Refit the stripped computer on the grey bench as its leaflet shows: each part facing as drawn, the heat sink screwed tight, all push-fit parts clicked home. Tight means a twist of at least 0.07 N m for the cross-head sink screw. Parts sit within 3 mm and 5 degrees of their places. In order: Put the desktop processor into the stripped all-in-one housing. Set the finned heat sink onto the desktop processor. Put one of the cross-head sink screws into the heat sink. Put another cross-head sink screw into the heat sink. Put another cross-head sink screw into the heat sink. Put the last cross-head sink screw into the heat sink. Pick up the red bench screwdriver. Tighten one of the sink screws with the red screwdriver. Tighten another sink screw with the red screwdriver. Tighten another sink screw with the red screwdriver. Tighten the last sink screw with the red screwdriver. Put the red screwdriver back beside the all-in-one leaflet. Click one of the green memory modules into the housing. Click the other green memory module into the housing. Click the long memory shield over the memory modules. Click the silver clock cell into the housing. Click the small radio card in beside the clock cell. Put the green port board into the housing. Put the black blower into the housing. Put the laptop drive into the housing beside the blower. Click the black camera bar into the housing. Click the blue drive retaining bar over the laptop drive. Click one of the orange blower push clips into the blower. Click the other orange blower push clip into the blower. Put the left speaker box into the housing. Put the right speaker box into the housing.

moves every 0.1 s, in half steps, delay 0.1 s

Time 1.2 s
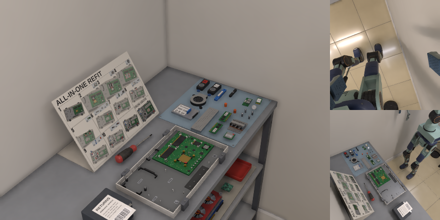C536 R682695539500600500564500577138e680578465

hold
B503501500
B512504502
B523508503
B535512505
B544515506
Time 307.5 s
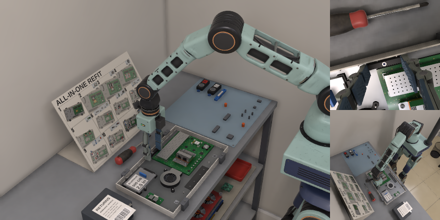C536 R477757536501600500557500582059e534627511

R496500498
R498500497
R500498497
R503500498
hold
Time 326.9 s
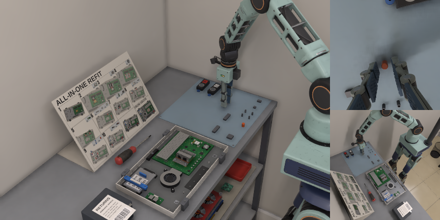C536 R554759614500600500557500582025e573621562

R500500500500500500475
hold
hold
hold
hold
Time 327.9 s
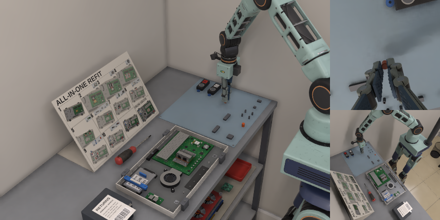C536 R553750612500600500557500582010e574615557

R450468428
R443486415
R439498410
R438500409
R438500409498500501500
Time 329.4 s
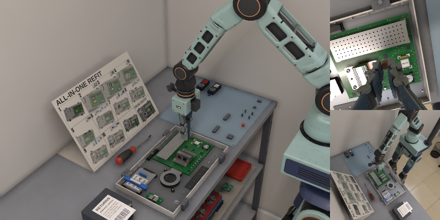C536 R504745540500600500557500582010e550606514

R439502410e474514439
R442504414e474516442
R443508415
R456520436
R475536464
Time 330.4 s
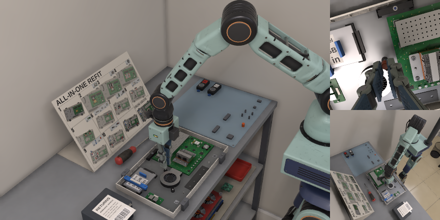C536 R488752516500600500557500582010e540614499

R498508501
R498516501
R500520500
R501516502
R501510502
R500504500
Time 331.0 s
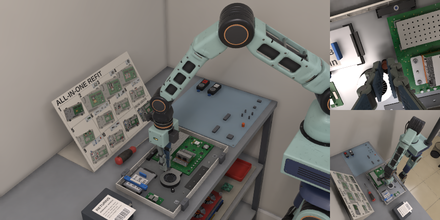C536 R488756516500600500557500582010e538616500

hold
hold
R500510500
R500514500
R500518500
R501522502
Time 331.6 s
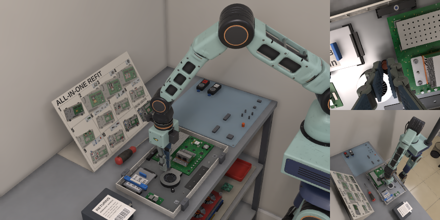C536 R488756516500600500557500582010e538617500

hold
hold
R500510500
R500502500
R501496502
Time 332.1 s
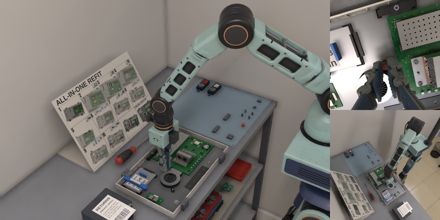C536 R488757516500600500557500582010e538617500

R501492502
hold
hold
R500490500500500500511
hold
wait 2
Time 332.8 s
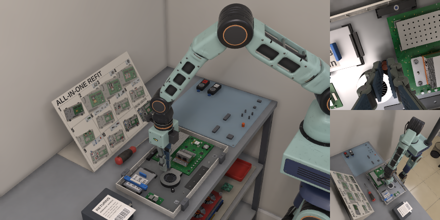C536 R488757516500600500557500582010e538617500

hold
hold
hold
R502504499
R508486504
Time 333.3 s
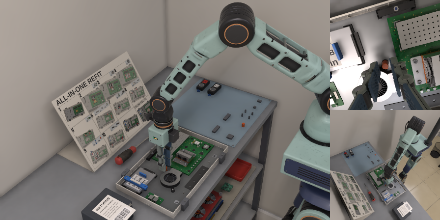C536 R488755516500600500557500582021e539616500

R516458511
R533450527
R560470550
R580490565
R586498570
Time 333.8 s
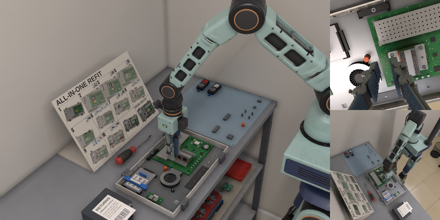C536 R500747526500600500557500582021e548606506

R585500569
R587500567
R587500567
R585500569
R585500569
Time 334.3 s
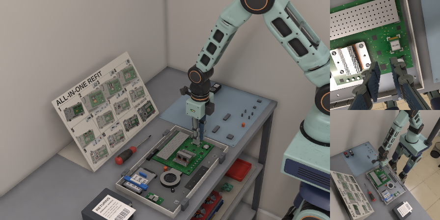C536 R524747544499600500557501582021e558600520

R585500569
R585500569
R587500567
R587500567
R585500569
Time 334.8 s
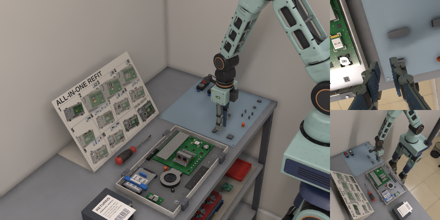C536 R547747563499600500557501582021e571598534

R585500569
R581502564
R568510553
R544524534
R522526519
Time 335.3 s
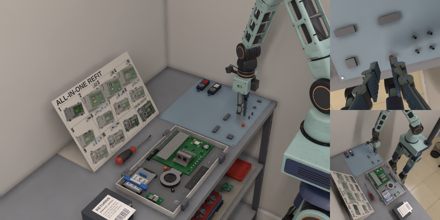C536 R566749578499600499557501582021e582600546

hold
hold
hold
hold
R502518499502500499504
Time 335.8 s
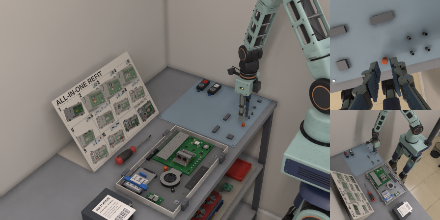C536 R567751579500600500557500582021e582601547

R504534495
R501536494
R500526497
R500516500
hold
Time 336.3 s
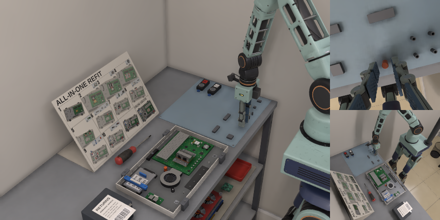C536 R567759578500600500557499582025e579606552

hold
hold
R500498500500500500475
hold
R500500500
hold
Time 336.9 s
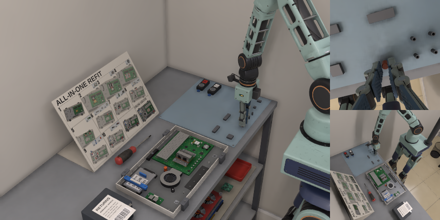C536 R567758578500600501557499582011e579606551

hold
hold
R500484500
R499452498
R485438481
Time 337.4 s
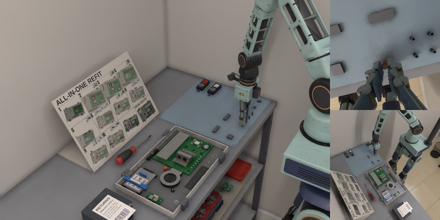C536 R567754578500600501557499582010e581602548

R463446455
R443466435
R435486424
R431498419
R432500421
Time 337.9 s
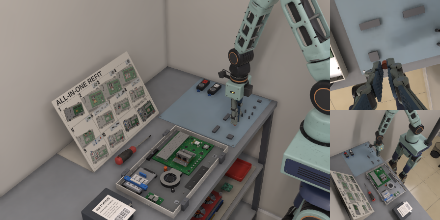C536 R553746561501600501557499582010e573596532

R432500421
R431500419498500501500
R431500419
R432500421
R431500419e465506441
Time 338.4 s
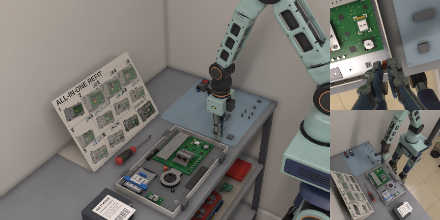C536 R534746539501600501557499582010e563596517

R431500419e467508440
R430500418e471510442
R431500419e476512445
R434500420e477514447
R433500418e477516447
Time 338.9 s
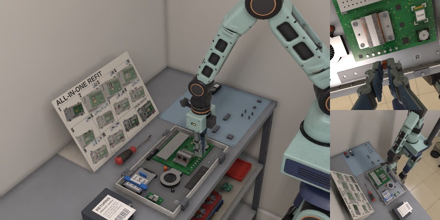C536 R516746517501600501557499582010e554599500

R432500421e477518450
R432500421e478520451
R435504424e478524454
R439510426e477528457
R452522444e474530469
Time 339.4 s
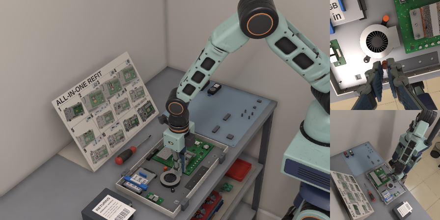C536 R498747496501600501557499582010e548606486

R473536468e473530485
R490534487e480522497
R499518498e491510502
hold
hold
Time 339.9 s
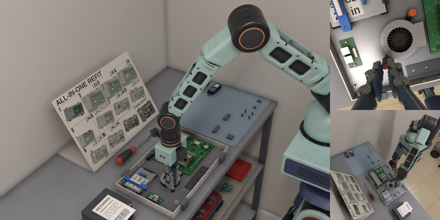C536 R494753491500600500557499582010e543611484

hold
R500500503
R500504503
R500510503
R500516500
R500516500
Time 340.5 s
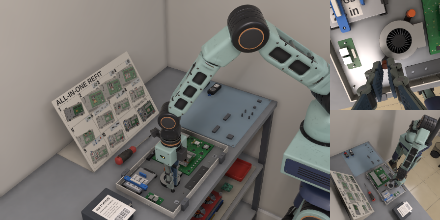C536 R494754492501600500557499582010e542612485

R500514500
R500508500
R500506500
hold
hold
R500510500
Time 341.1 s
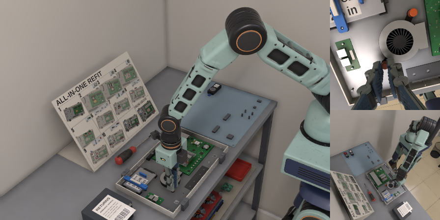C536 R494756492500600500557500582010e542613485

R500514500
R500520500
R501524502
hold
R501518502
R501510502
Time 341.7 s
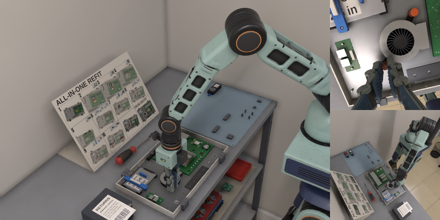C536 R494757492500600500557500582010e541614485

R501502502500500500500
R501496502
R501492502
hold
hold
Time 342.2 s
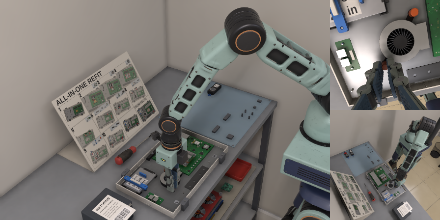C536 R494757492500600500557500582010e542613485

R501490502500500500511
hold
hold
hold
R499494498
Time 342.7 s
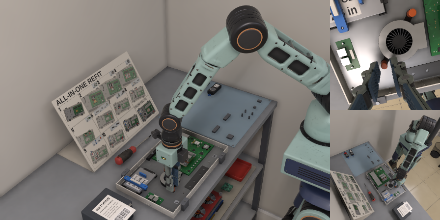C536 R494755492500600500557500582021e542612485

R500480500
R500468500
R500466500
R499474498
R500488500
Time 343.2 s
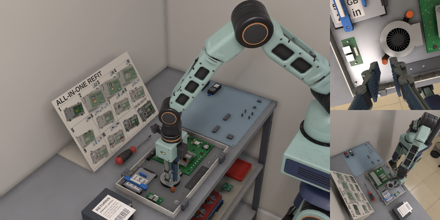C536 R494748492500600500557500582021e546608485

hold
hold
hold
R510500530500500500540
R520500563500502500540
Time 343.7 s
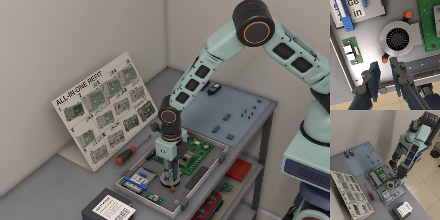C536 R495748494500600500557500582022e546607486

R528500587500502500540
R533500596500500500540
R534500600500500500540
R534500600500500500528
R534502600
